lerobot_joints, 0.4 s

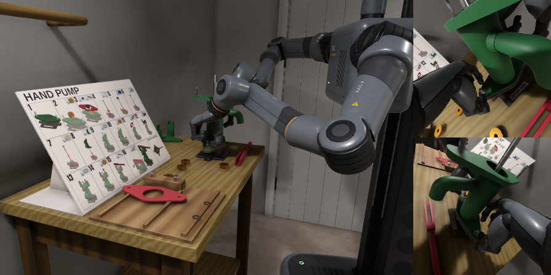R joints 68 71 -89 132 40 -42 67, 490 -54 74, -4 11 -99, 84 54 2, 14, tips 17 25 108, 26 67 109, 6 44 75, -13 40 67. L joints 23 45 -40 123 36 -67 34, 521 77 47, -3 -11 -99, -88 48 -3, 13, tips 17 -26 108, 26 -67 109, 6 -44 72, -13 -40 65. Torso joints 552. Base. Camera 395 1017 326, 13 -96 -26, -99 -14 1
{"right_j1.pos": 68.5, "right_j2.pos": 71.5, "right_j3.pos": -88.7, "right_j4.pos": 131.9, "right_j5.pos": 39.6, "right_j6.pos": -42.0, "right_j7.pos": 66.7, "right_grip.pos": 14, "right_thumb_x.pos": 16.8, "right_thumb_y.pos": 25.2, "right_thumb_z.pos": 108.1, "right_index_x.pos": 25.8, "right_index_y.pos": 67.1, "right_index_z.pos": 108.5, "right_middle_x.pos": 5.6, "right_middle_y.pos": 43.7, "right_middle_z.pos": 74.8, "right_ring_x.pos": -13.1, "right_ring_y.pos": 39.8, "right_ring_z.pos": 66.6, "left_j1.pos": 22.7, "left_j2.pos": 45.1, "left_j3.pos": -39.6, "left_j4.pos": 123.5, "left_j5.pos": 35.7, "left_j6.pos": -67.2, "left_j7.pos": 33.9, "left_grip.pos": 14, "left_thumb_x.pos": 17.2, "left_thumb_y.pos": -25.6, "left_thumb_z.pos": 107.6, "left_index_x.pos": 25.8, "left_index_y.pos": -66.8, "left_index_z.pos": 109.3, "left_middle_x.pos": 5.6, "left_middle_y.pos": -44.1, "left_middle_z.pos": 72.1, "left_ring_x.pos": -13.1, "left_ring_y.pos": -40.1, "left_ring_z.pos": 65.0, "t1.pos": 552.2, "forward.pos": 0.0, "left.pos": 0.0, "turn_left.pos": 0.0}

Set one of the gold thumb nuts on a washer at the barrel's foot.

{"right_j1.pos": 68.5, "right_j2.pos": 71.5, "right_j3.pos": -88.7, "right_j4.pos": 131.9, "right_j5.pos": 39.6, "right_j6.pos": -42.0, "right_j7.pos": 66.7, "right_grip.pos": 14, "right_thumb_x.pos": 16.9, "right_thumb_y.pos": 25.6, "right_thumb_z.pos": 108.1, "right_index_x.pos": 26.0, "right_index_y.pos": 67.2, "right_index_z.pos": 108.5, "right_middle_x.pos": 5.6, "right_middle_y.pos": 43.8, "right_middle_z.pos": 74.8, "right_ring_x.pos": -13.3, "right_ring_y.pos": 39.9, "right_ring_z.pos": 66.1, "left_j1.pos": 23.1, "left_j2.pos": 45.2, "left_j3.pos": -39.2, "left_j4.pos": 123.9, "left_j5.pos": 36.4, "left_j6.pos": -67.9, "left_j7.pos": 34.1, "left_grip.pos": 14, "left_thumb_x.pos": 17.3, "left_thumb_y.pos": -24.9, "left_thumb_z.pos": 107.6, "left_index_x.pos": 25.9, "left_index_y.pos": -66.9, "left_index_z.pos": 109.3, "left_middle_x.pos": 5.6, "left_middle_y.pos": -44.1, "left_middle_z.pos": 75.1, "left_ring_x.pos": -13.2, "left_ring_y.pos": -40.3, "left_ring_z.pos": 66.6, "t1.pos": 552.2, "forward.pos": 0.0, "left.pos": 0.0, "turn_left.pos": 0.0}
